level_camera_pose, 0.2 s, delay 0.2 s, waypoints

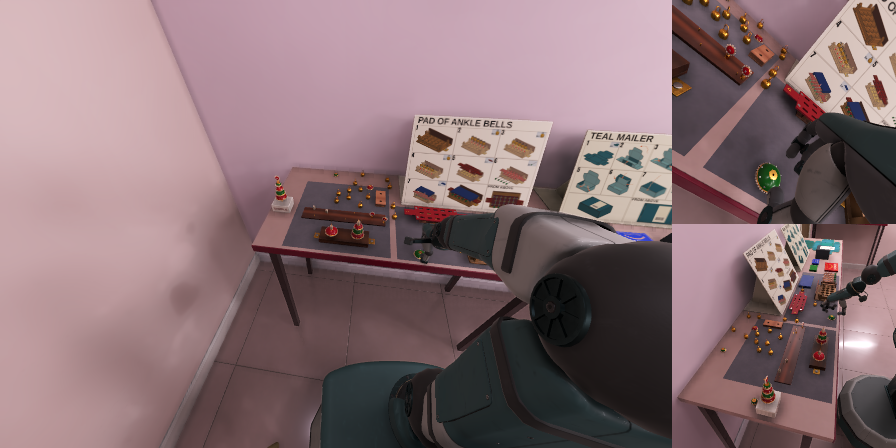R 269 557 427, -1 100 -1, 28 1 96, 26, tips 16 18 106, 16 76 108, 7 44 74. Base. Camera 579, 0 72 70, 100 0 0
R567639357499600499528501596026t500500500i500500500m500500500 B500500500

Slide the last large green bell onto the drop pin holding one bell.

R568640356500600500528501596025t500500501
